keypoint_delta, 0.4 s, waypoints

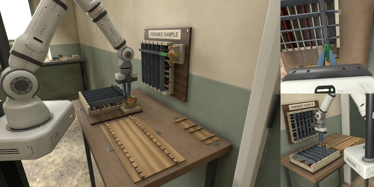R -85 331 916, -3 99 10, 89 -2 45, 13. Base. Camera 423, -1 34 94, 100 3 0

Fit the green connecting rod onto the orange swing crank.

R494506511523500487500501475 B500500500
